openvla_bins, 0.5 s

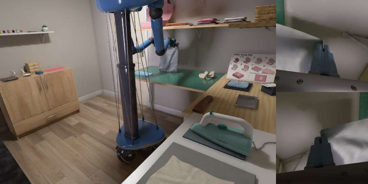R 478 -582 2039, 62 4 78, -18 98 9, 2. L 303 -627 2182, 62 4 78, 18 -98 -9, 2. Base. Camera 1380, -6 -93 -36

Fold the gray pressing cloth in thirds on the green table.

128 173 106 104 122 147 14 128 172 106 105 122 147 12 128 128 128
